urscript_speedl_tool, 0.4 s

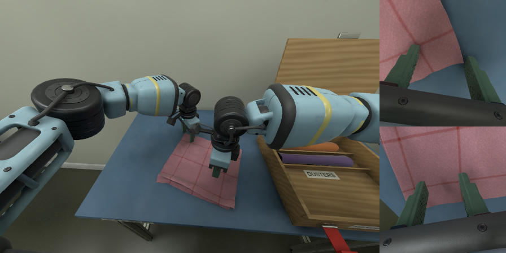R 90 378 220, 1 100 0, 31 0 95, 42. L -9 427 416, -1 100 2, -51 -2 86, 60. Base. Head 5 42. Camera 450, 0 67 74, 100 0 0

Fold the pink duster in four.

speedl(in_tool([-0.028, -0.028, 0.005, 0.00, 0.00, 0.10]), a=5) # right
rq_move(165) # right
speedl(in_tool([0.049, -0.031, -0.069, 0.02, 0.00, 0.46]), a=5) # left
rq_move(132) # left
set_base([0.000, 0.000, 0.000])
set_head([0.00, 0.00])
